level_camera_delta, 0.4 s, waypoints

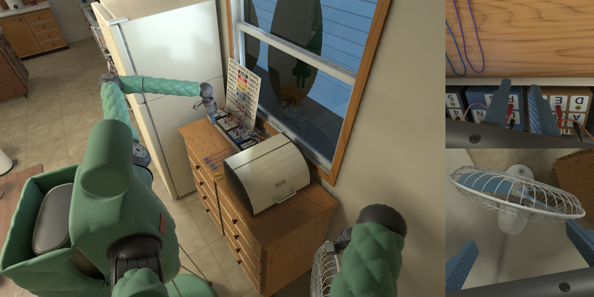R 271 713 281, 0 100 0, -29 0 96, 110. L -148 980 1300, 11 99 -8, -21 10 97, 24. Base. Camera 1142, -6 68 73, 100 9 0

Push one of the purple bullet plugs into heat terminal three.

R500500500 L480533410487487548500 B500500500
